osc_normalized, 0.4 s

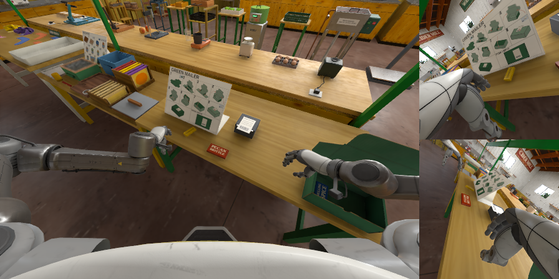R 397 -342 927, 15 9 -98, 86 49 17, 34, tips 14 26 134, 25 76 135, 6 76 135, -11 76 131. L 559 218 892, 17 0 -98, -98 0 -17, 94, tips 10 4 134, 25 -106 136, 7 -107 135, -11 -106 131. Base. Head 0 52. Camera 130 -1 1462, 62 0 -78, 0 -100 0

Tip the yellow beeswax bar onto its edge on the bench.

[-0.002, -0.002, 0.000, 0.000, 0.000, 0.000, 0.35, 0.000, 0.000, 0.000, 0.000, 0.000, 0.000, 0.000, 0.000, 0.000, 0.000, 0.000, 0.000, 0.161, -0.129, 0.030, -0.046, 0.033, 0.225, -0.42, 0.012, -0.070, 0.001, 0.000, 0.074, 0.000, 0.000, 0.073, 0.000, 0.000, 0.083, 0.000, 0.000, 0.000, 0.000, 0.000, 0.000]
